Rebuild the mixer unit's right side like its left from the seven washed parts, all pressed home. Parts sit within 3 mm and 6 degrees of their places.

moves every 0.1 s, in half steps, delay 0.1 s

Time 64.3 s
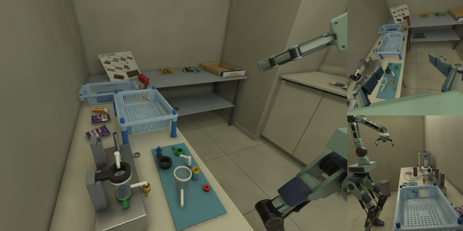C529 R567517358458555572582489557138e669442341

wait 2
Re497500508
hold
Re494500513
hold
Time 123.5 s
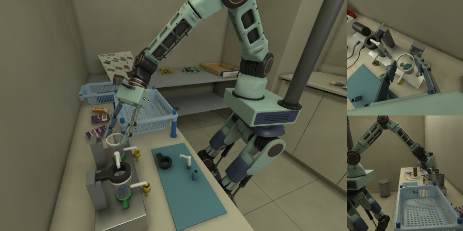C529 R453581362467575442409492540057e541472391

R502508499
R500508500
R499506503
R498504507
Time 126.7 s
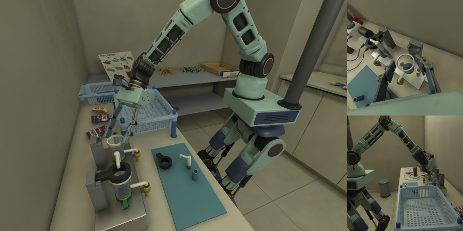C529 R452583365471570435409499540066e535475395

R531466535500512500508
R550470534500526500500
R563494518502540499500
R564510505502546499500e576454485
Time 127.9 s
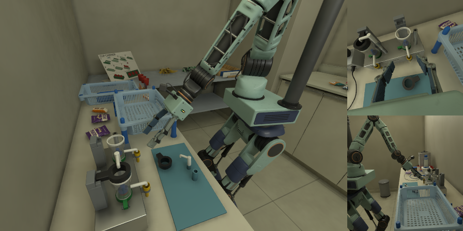C529 R484588369433573485478499598074e577464375

R538528494499548498500
R541530495500548500500
R542534492500548500500
R541542495502548499500
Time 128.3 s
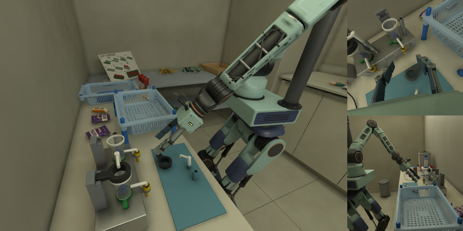C529 R491594368432573506510500600074e598478360

R537550496501546497500
R527554498499540498500
R514552503500530500500
R504542505500518500500
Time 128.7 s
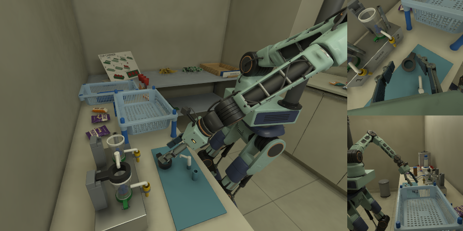C529 R497605367438574526538500592074e608497350

R498528505499510498500
R498514505
hold
hold
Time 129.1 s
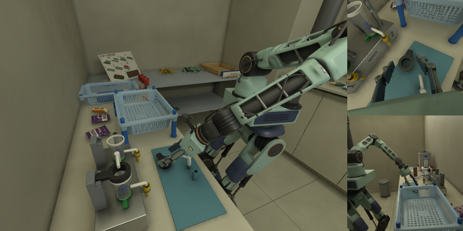C529 R497609368439574528543500591074e607500349

hold
hold
R490518502
R484536504
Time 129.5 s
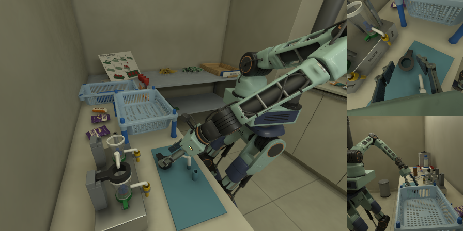C529 R496610368439574528542500591074e606501348

R489538504
R496528501
R500514500
hold
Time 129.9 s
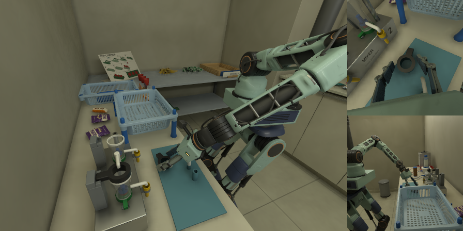C529 R495616369439574528542500591074e602505346

hold
R500498500500500500460
R500500500500500500460
R500500500500500500460
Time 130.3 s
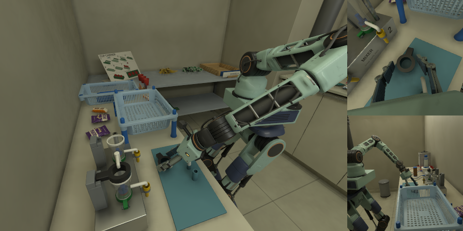C529 R495616369439574528542500591066e602505346

R500500500500500500460
R500500500500500500490
R500500500500500500490
R500500500500500500490
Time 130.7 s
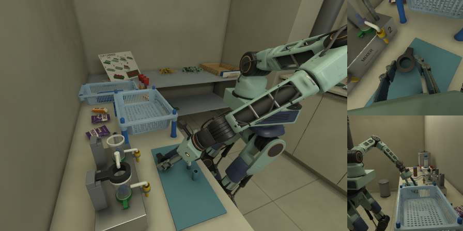C529 R495616369439574528542500591057e602505346

hold
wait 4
R497466499500492500500
R493432498500484500500
R485414499500470500500
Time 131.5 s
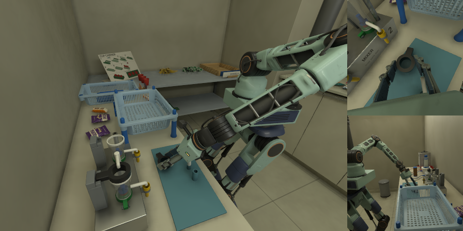C529 R494609368438574525537500593057e602497349

R473414502500458500500
R469420503500452500500
R467430504500452500500
R467438502500450500500e422402593
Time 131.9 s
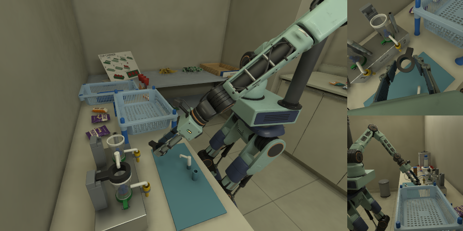C529 R489594369434575505508500600057e592473364

R464442501500450500500e414408609
R462446502500452500500
R460448503498452501500
R460450501498454501500
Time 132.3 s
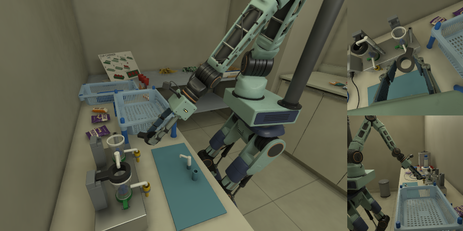C529 R481582370436575482472499596057e574456388

R457454500497456499500e442468600
R453462495499458498500
R446472493500458500500
R438478494500460500500
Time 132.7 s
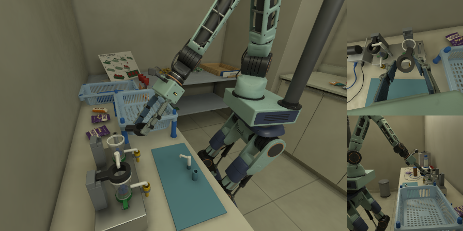C529 R472572369445574461442500582057e562452406

R438492490500464500500
R446504487502470499500
R458510486502480499500
R469508491501490502500
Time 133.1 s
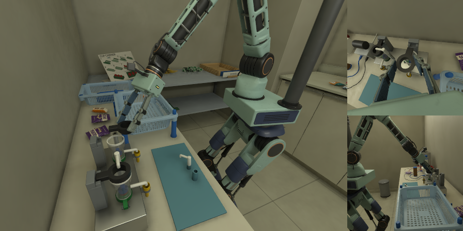C529 R458571366458575449423501564057e550457407

R476506492499496503500
R483506494
R488506496
R492504497
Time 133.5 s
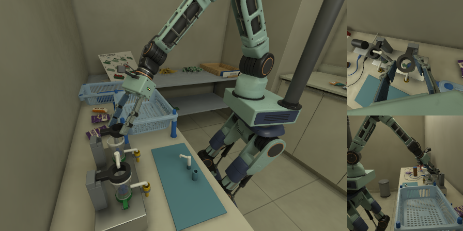C529 R454573365458574448422500562057e546460406

hold
hold
hold
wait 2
R495510498
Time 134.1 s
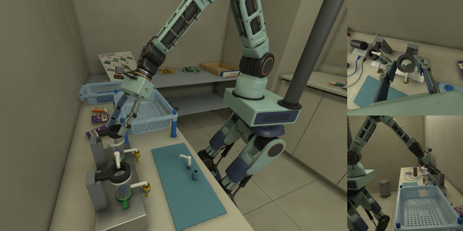C529 R454573364458574448422500562057e546460405

R490520497501498502500
R490522497
R493518498
R497512499
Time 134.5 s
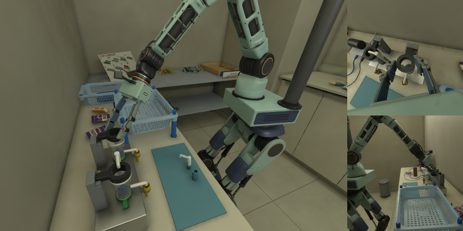C529 R452577364458574448421499562057e543463404

R500512500
R501514502
R500514500
hold
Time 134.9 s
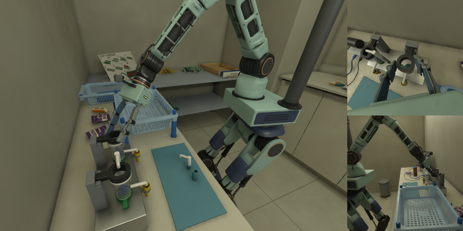C529 R452580364458574448421499562057e541464404

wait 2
R500502500
R500506500502500499500
R500512500
R500518500504500499500
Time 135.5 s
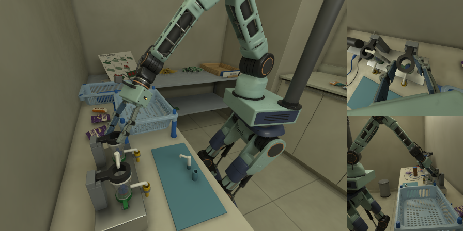C529 R452580364458574448421499562057e541464404

R500522500
R501526502
R501528502
R501530502
